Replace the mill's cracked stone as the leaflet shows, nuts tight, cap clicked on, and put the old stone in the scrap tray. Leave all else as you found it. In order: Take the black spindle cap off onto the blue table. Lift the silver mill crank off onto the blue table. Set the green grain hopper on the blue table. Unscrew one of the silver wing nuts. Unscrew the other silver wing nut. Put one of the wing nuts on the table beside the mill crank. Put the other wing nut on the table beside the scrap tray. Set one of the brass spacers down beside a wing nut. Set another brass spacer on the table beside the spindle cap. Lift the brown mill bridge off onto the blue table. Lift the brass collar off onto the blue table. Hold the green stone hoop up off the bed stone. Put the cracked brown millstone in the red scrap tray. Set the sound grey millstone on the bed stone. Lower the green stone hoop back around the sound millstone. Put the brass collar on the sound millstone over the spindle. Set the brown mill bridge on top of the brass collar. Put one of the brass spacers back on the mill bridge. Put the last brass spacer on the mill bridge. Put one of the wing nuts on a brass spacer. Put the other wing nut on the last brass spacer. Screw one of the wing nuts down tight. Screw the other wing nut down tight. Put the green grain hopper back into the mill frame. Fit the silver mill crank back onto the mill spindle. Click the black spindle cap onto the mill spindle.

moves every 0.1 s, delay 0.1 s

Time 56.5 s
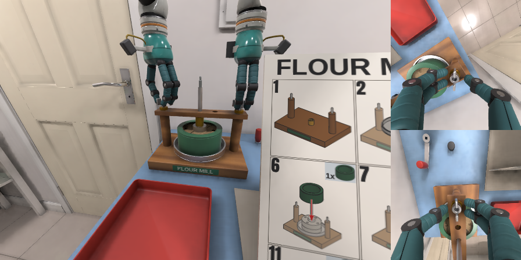C524 R530517334502600500485500401027t500478646i512522646m488522647e586434292 L478519341500600499426501567027t500523645i512478646m488479646e448457273 E486524

Rt500505500i500495500m500495500 Lt500495500i500505500m500505500
Rt500505500i500495500m500495500 Lt500495500i500505500m500505500
Rt500505500i500495500m500495500 Lt500495500i500505500m500505500
Rt500505500i500495500m500495500 Lt500495500i500505500m500505500
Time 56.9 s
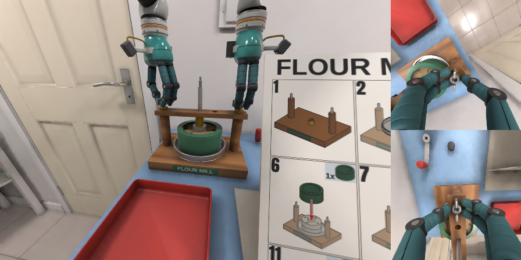C524 R530517334502600500485500401015t500484646i512516646m488516647e586434292 L478519341500600499426501568016t500517645i512484646m488484646e448457273 E486524

Rt500505500i500495500m500495500 Lt500495500i500505500m500505500
Rt500501500i500495500m500495500 Lt500495500i500505500m500505500
Ri500495500m500500499 Lt500501500i500505500m500500499
Rt500502499i500499500m500498499 Lt500496498i500502499m500503499
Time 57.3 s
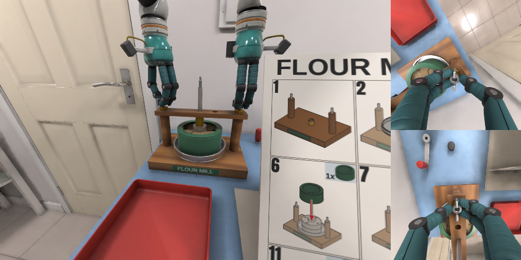C524 R530517334502600500485500401010t500485646i512512647m488514647e586434292 L478519341500600499426501568010t500514646i512488647m488486647e448457273 E486524

Rt500508497i500498498m500495498 Lt500491496i500505497m500507497
R500499500500499500500t500512495i500495497m500491497 L500499500500499500500t500487495i500507497m500509497
R500498500500498500500t500511496 L500498500500498500500t500490496i500506497m500507497
R500496500500497500500i500494498 L500497500500497500500
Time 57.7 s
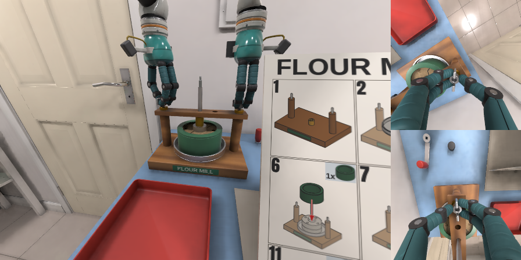C524 R530517334502600500486500401008t500487645i512511646m488513647e586434292 L478519341500600499425501567008t500513645i512488646m488487647e448456273 E486524

R500496500500496500500 L500496500500496500500t500492497
R500496500500496500500 L500496500500496500500m500508498
R500497500500497500500 L500497500500497500500
R500497500500497500500 L500497500500497500500
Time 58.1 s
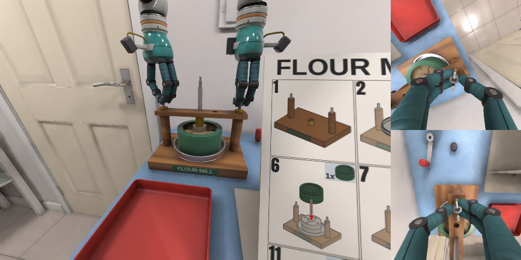C524 R530515334502600500492500400008t500487645i512511646m488514647e586434291 L478517341500600499422501562008t500513645i512488646m488487647e448456273 E486524

R500497500500497500500 L500496500500497500500
R500496500500497500500 L500496500500496500500
R500496500500497500500 L500497500500496500500
R500497500500497500500 L500497500500497500500
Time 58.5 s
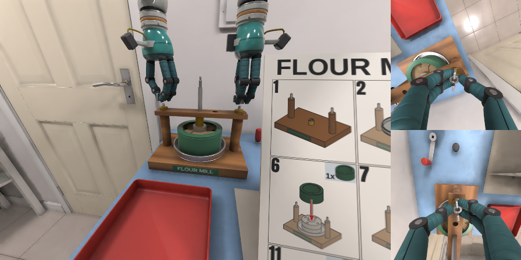C524 R530514334502600500496500400008t500487645i512511646m488514647e587433291 L478516341500600499419501558008t500513645i512489646m488487647e449455273 E486524

R500498500500497500500 L500498500500498500500
hold
hold
hold
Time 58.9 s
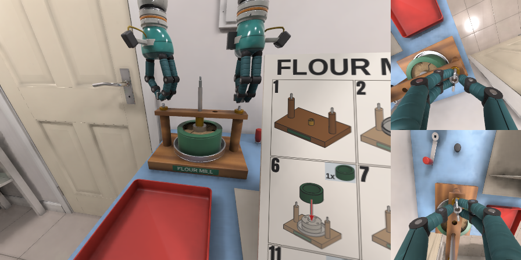C524 R530513334502600500499500400008t500487645i512511646m488514647e587433291 L478515341500600499418501557008t500513645i512489646m488487647e449455273 E486524

R501493501500501500500 L500494498500498500500
R504487503 L500489495500496500500
R509486509500502500500 L501491487500495500500
R516493515500503500500 L501501479500494500500
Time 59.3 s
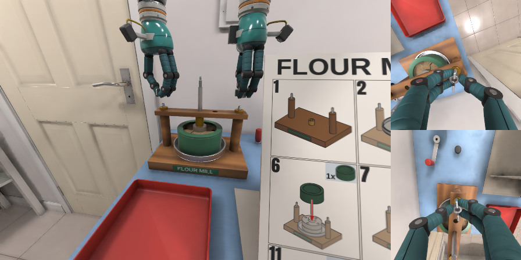C524 R532509336502600500497500400008t500487645i512511646m488514647e588432290 L478512338500600499415501553008t500513645i512489646m488487647e445451272 E486524

R523507523500504500500 L501515470500491500500e466485493
R528522528500504499500 L501527464500489500500t500490496i500506498m500509496e466489493
R528535527500504499500 L501535462499488499500e471496494
R524543522500505500500 L502539464499487499500t500489495i500507497m500511495
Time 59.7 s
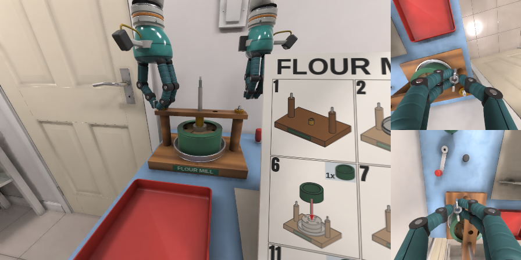C524 R543517346502600499491500400008t500487645i512511646m488514647e590438293 L479522324500600499408500539008t500513645i512488646m488487647e431447269 E486524

R518547517501505500500m500491497 L502542469500486500500t500488494i500508497
R514551512501505500500t500511495i500493497m500490496 L501546472500487500500
R509553509501504500500t500512495i500492497m500489496e494525509 L500548478499487500500t500488495
R505551506501504500500i500491497m500488496 L500547485499487500500
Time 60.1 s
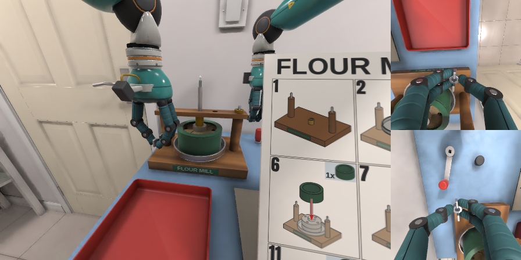C524 R549539352502600500484500401007t500488645i512511646m488513647e588450297 L479541312500600500402500520007t500512645i512489646m488487646e427451269 E486524

R503544503501504500500 L501542491500491500500
R501535501 L500533496500494499500
R500524500 L500523499
R500517499 L499516500500499500500
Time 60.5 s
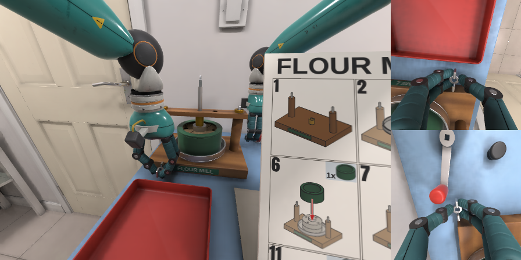C524 R550554353502600500480500402007t500488645i512511646m488513647e586459299 L479556309501600499401501510007t500512645i512489646m488488646e428459270 E486524

R500510500 L500510500
R500507500 L500507500
hold
hold
